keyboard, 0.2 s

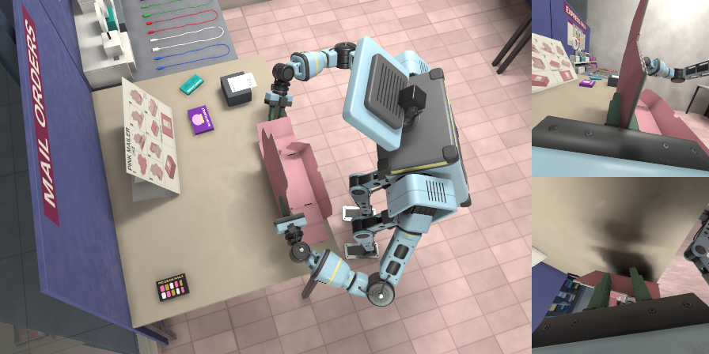R 83 1606 1010, -14 70 -71, 86 44 26, 33. L 104 1535 625, -29 -9 95, 95 5 29, 3. Base. Camera 1682, 2 91 42, 100 -3 0

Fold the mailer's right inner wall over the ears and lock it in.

R> d38 r23 s31 z40 L> a3 f5 w9 k4 l1 x3
